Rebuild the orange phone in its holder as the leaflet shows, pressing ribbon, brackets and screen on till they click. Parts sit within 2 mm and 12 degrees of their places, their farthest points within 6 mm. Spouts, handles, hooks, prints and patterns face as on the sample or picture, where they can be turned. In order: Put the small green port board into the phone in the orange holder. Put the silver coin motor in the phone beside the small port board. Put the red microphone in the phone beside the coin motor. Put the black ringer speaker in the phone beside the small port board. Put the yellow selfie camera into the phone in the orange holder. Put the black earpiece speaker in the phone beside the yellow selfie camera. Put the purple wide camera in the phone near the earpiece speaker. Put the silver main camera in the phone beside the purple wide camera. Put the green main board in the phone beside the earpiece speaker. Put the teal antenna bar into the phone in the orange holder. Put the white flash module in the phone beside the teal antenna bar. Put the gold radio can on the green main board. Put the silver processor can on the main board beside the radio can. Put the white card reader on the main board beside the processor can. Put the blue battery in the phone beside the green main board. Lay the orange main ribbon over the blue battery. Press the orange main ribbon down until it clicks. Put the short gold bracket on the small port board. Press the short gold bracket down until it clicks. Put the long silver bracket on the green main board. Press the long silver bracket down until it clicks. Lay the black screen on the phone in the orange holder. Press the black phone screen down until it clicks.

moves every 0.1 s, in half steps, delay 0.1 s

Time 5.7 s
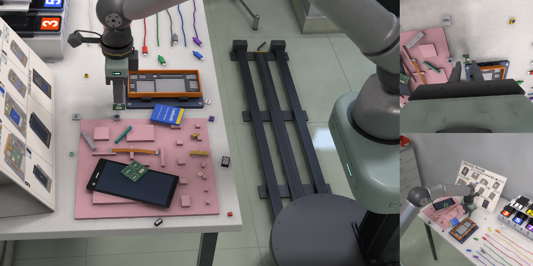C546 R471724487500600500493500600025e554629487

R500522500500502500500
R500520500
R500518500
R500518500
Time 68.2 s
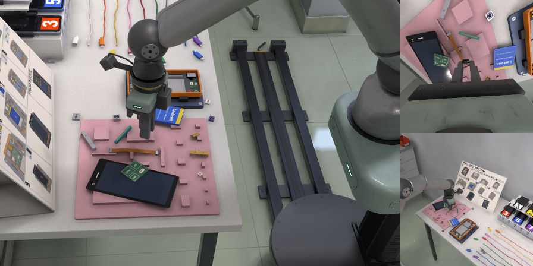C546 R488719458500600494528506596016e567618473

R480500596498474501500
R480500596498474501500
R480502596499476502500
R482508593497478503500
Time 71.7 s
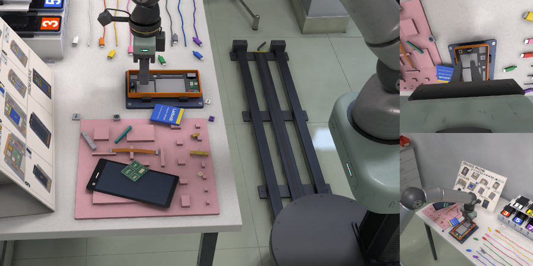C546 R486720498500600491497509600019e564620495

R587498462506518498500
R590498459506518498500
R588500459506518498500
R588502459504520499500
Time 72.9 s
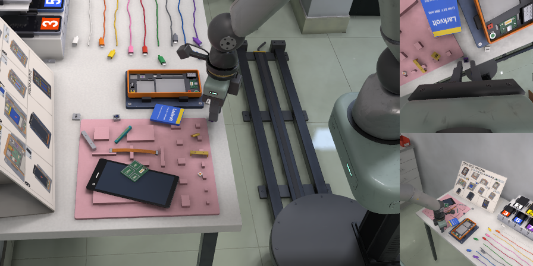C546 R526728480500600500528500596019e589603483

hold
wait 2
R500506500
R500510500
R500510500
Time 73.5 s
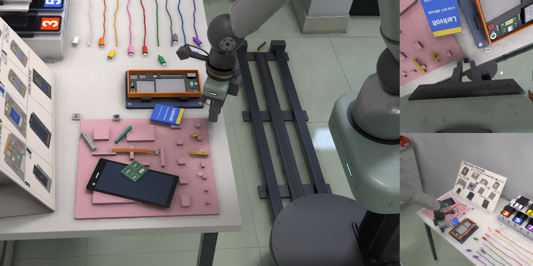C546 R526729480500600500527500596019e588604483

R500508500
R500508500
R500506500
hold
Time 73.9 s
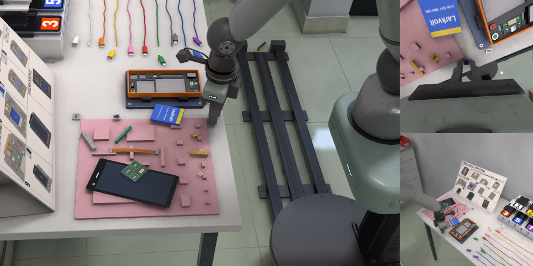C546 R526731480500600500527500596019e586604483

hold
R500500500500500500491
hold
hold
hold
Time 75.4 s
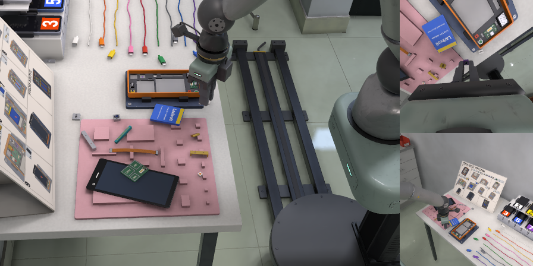C546 R519720485500600500553500585012e589603483

R448500534500536500500
R449500532500536500500
R450502534500538500500
R450502534500538500500
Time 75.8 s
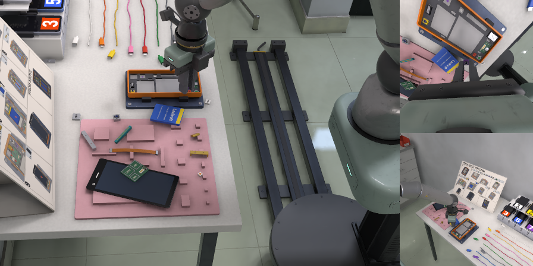C546 R508719492500600500575500566012e581607483

R450500534501536502500
R449500532500536500500
R449504532500536500500
R449506532501536502500
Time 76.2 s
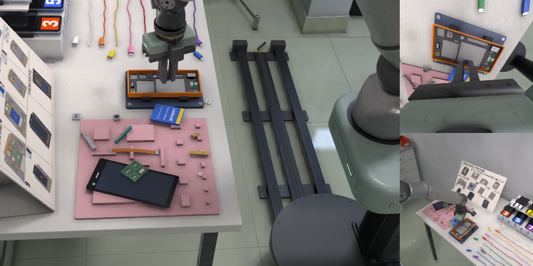C546 R497719499500600500591500542012e572613484

R453510531501536502500
R457514530500534500500
R467514522500524500500
R479510514500512500500
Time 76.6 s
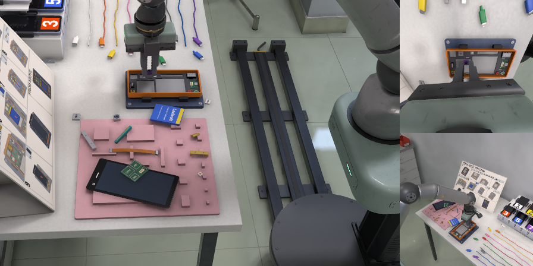C546 R486721506500600500599500515012e563620485

R490506507
hold
R500500500501500502500
hold
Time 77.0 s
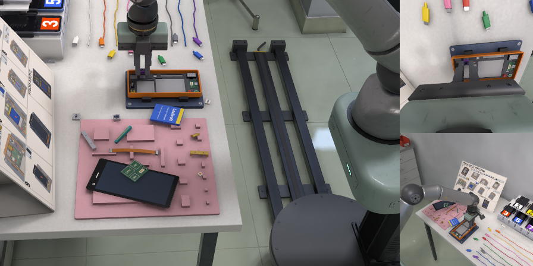C546 R483723508501600500600500510012e560623485

hold
R499504498
R499508498
R500510500
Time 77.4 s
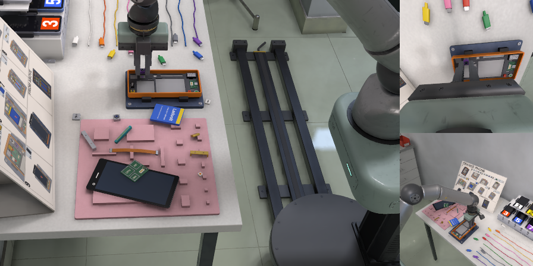C546 R483723508500600500600500510012e560623485

R500510500
R500510500
R500510500
R500508500
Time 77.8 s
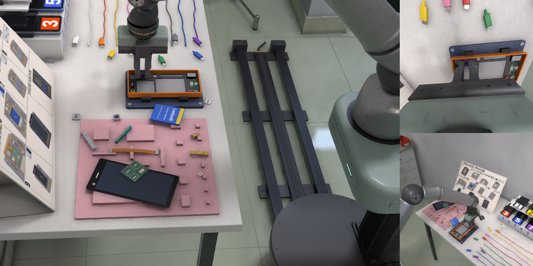C546 R483725508500600500600500510012e559624485

hold
R500504500
hold
hold
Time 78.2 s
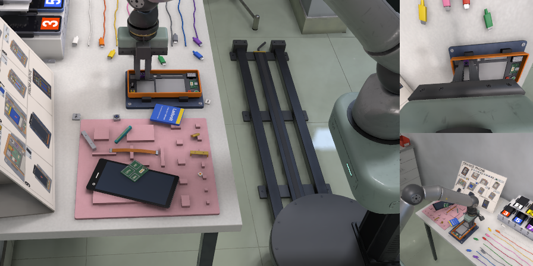C546 R483726508500600500600500510012e559624485

hold
R500500500500500500506
hold
hold
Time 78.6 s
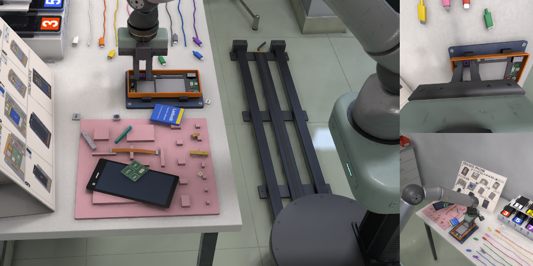C546 R483727508500600500600500510018e559624485

hold
R500486500
R498474494
R490470472500496500500
R480474447500492500504
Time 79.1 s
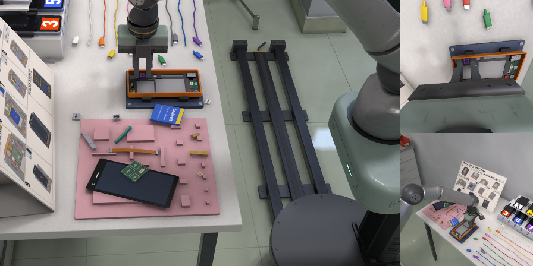C546 R483724508500600500600500510018e560623485

R472484425500488500500
R466494412500488500500
R465502410500488500500
R467506418500488500500
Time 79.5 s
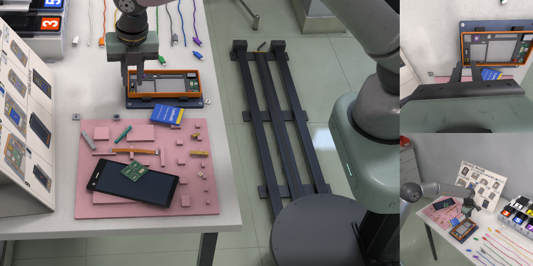C546 R477720492500600500598500517022e559625479

R474516433500490500500
R481528449500492500500
R490528472500494500500
R495522491
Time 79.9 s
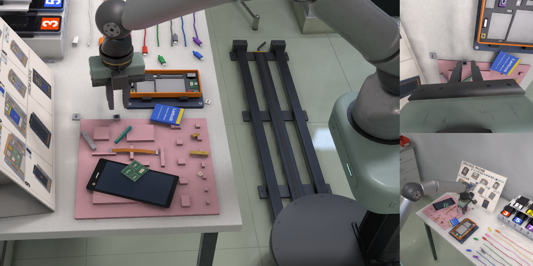C546 R471724477500600500597500525022e555630473

R499512498
hold
hold
hold
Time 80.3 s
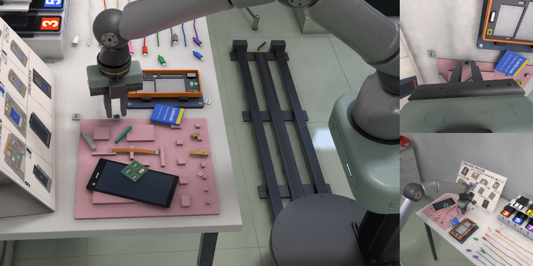C546 R471727476500600500596500526022e553632472

hold
R501506502
R501510502500502500500
R500510500
R500508500
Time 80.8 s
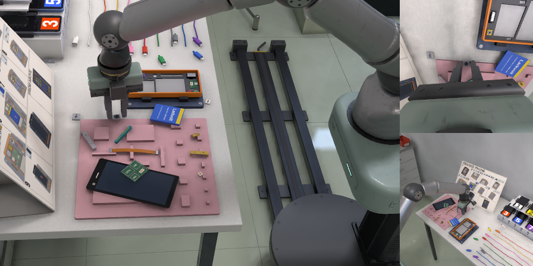C546 R471728476500600500597500526022e553632472

R500508500
R500506500
hold
hold
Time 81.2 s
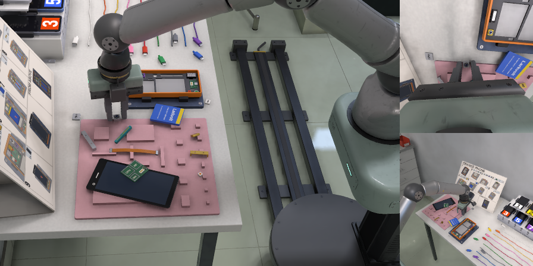C546 R471729476500600500597500526022e553633472

R500500500500500500492
hold
hold
hold
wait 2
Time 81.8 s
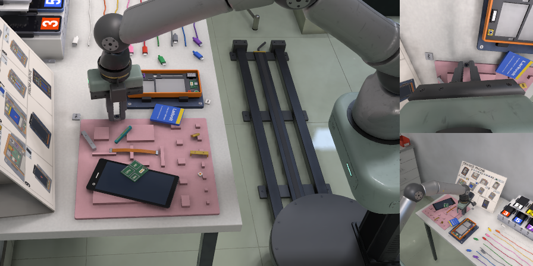C546 R471729476500600500597500526015e553633472

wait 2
R500488500500494500500
R501474502502486501500
R502468506506476500500
R503468510508468500500
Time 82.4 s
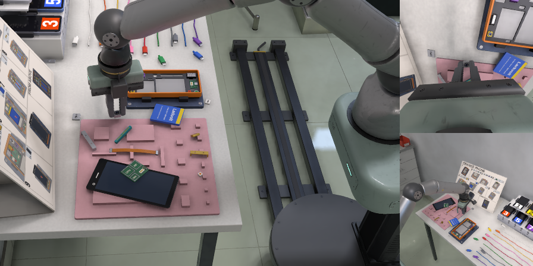C546 R471726476499600502594500533015e554631472

R503472516508464498500
R505474524508464498500
R506480527508464498500
R507486531510464497500
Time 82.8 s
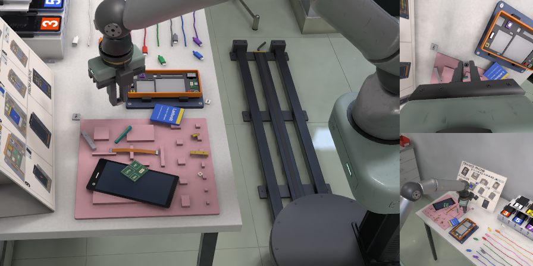C546 R472720480499600508582496557015e556629474

R506494534510464497500
R508498533510464497500
R508498535509464495500
R508500535509464495500
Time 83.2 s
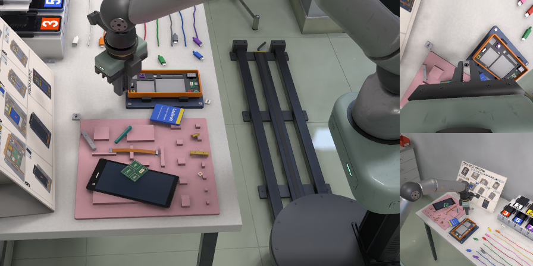C546 R473718488498599514563490577015e558626476

R508500535508464493500
R506500534508464493500
R506502534508464493500
R508502533508464493500
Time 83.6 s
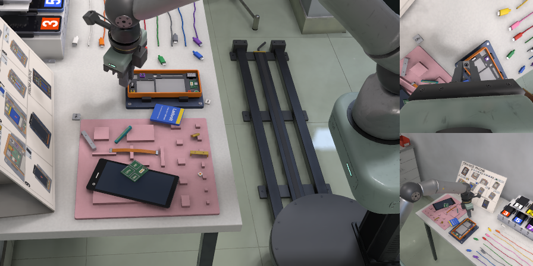C546 R475718496498598520538482591015e559625479

R508502533508466493500
R506506536510466493500
R508508533510464491500
R507510529508466491500
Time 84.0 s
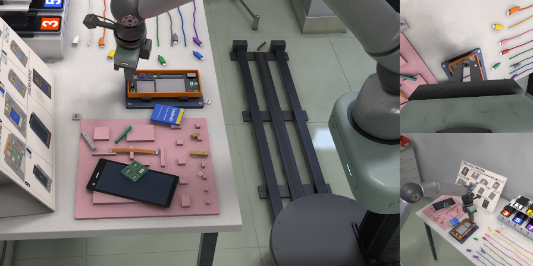C546 R476719503497596527511474596015e559624481

R506512527506474492500
R504512522505482494500
R501506510503490497500
R501502502
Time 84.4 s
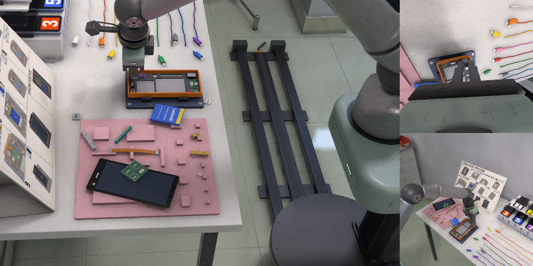C546 R478722509497595530491469595015e559624484

hold
hold
R500508500
R500516500
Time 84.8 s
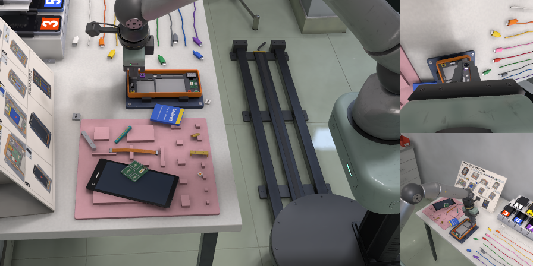C546 R478722508497595531491469595015e559624484

R500514500
R500510500
R500508500
R500506500
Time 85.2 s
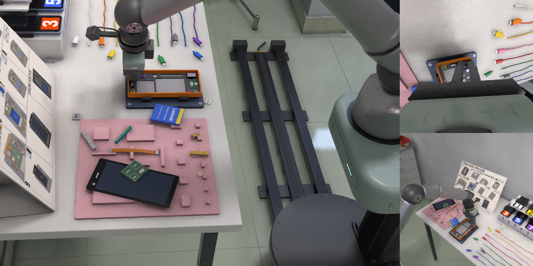C546 R478725508497595531491469595015e558625483

hold
hold
R502502499
R502502501501500498500
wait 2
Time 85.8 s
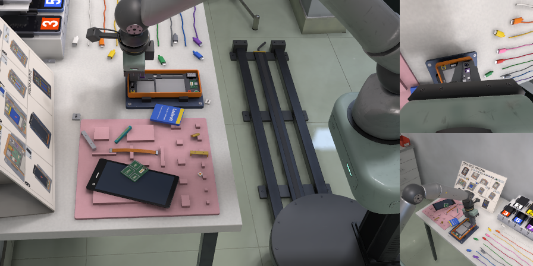C546 R478725509498595531491469595015e558625483

R500500500500500500503
hold
hold
hold
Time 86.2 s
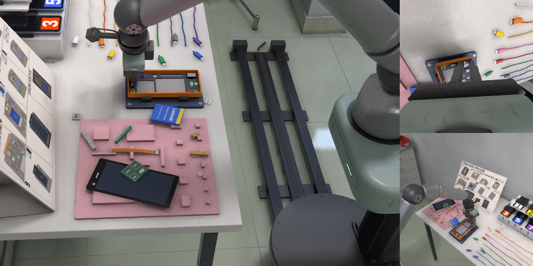C546 R478725509498595531491469595018e558625483

R501488496
R500474487
R501464468497492497500
R504466444492482494527
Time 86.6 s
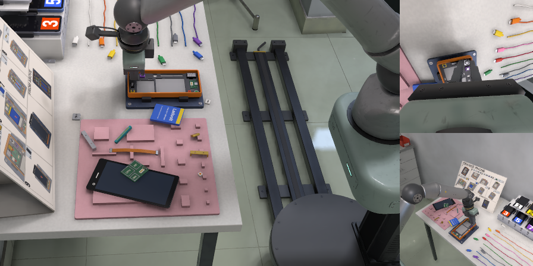C546 R478722507498595531491469595018e559624483

R505476419489476493500
R508490402489470491500
R508500393487468491500
R510500393487466491500
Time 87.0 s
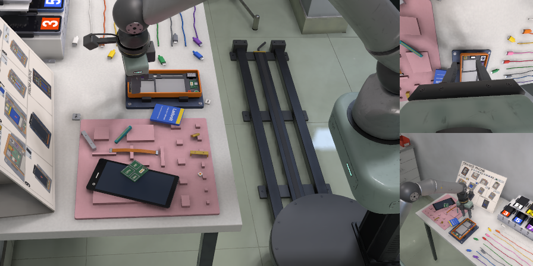C546 R479717491499597524472476593045e562622480

R507500391488466493500
R508500393488468493500
R510500393486466494500
R508502393486466496500
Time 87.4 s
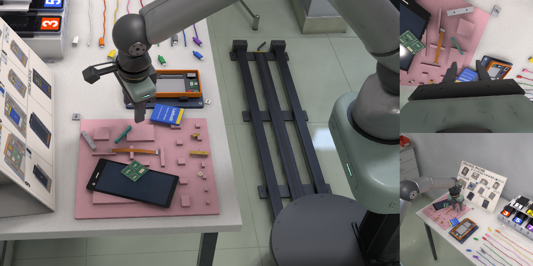C546 R481717466499599515448487585045e562622476

R507504398487468498500
R507510404487470498500
R505520425489474499500
R505532446491478498500
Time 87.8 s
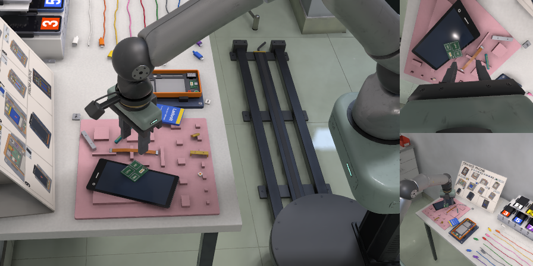C546 R483718444500600504428497570045e561624472

R504532470496486499500
R501526489498494501500
R501514498
hold
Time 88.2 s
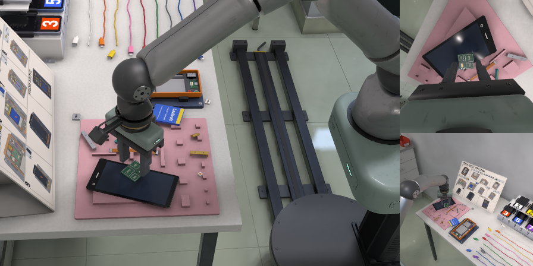C546 R484725436500600501421499561045e558627470

hold
hold
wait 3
R500506500
R500512500
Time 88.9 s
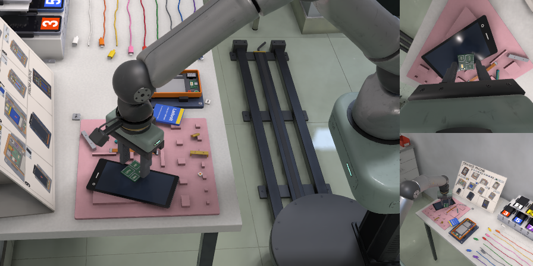C546 R484725436500600500421500561045e558627470

R501512502
R501508502
R500506500
R500506500
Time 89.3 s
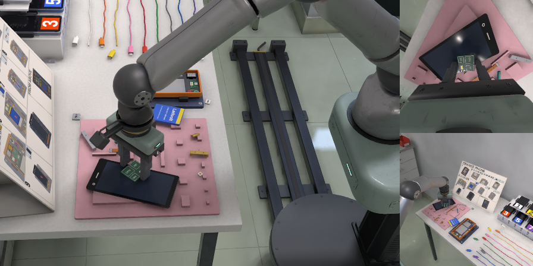C546 R484728436500600500421500561045e557628470

R500504500
hold
R500502500500500500494
hold
hold
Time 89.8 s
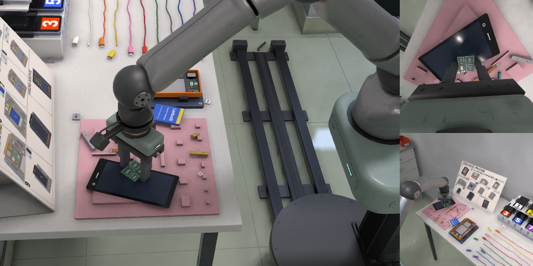C546 R484728436500600500421500561042e557628470

R498502501500500500497
hold
R500502500
R502502499500500500496
